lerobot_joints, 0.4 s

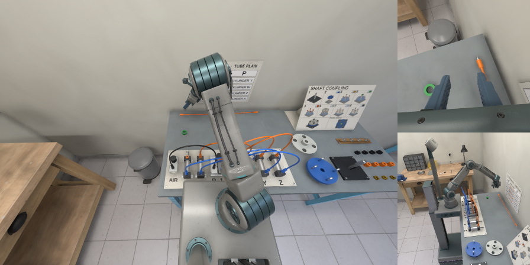R joints -28 44 -24 91 64 52 70, 642 231 170, 13 53 -84, 98 -22 2, 41. Torso joints 609. Base. Head 0 54. Camera -4 151 760, 58 0 -81, 0 -100 0
{"j1.pos": -27.9, "j2.pos": 44.3, "j3.pos": -24.1, "j4.pos": 90.8, "j5.pos": 64.4, "j6.pos": 52.3, "j7.pos": 70.5, "grip.pos": 37, "t1.pos": 608.6, "forward.pos": 0.0, "left.pos": 0.0, "turn_left.pos": 0.0, "pan.pos": 0.0, "tilt.pos": 54.4}

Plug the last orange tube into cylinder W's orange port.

{"j1.pos": -20.8, "j2.pos": 59.6, "j3.pos": -14.9, "j4.pos": 78.1, "j5.pos": 79.5, "j6.pos": 51.4, "j7.pos": 59.2, "grip.pos": 41, "t1.pos": 608.4, "forward.pos": 0.0, "left.pos": 0.0, "turn_left.pos": 0.0, "pan.pos": 0.0, "tilt.pos": 54.3}
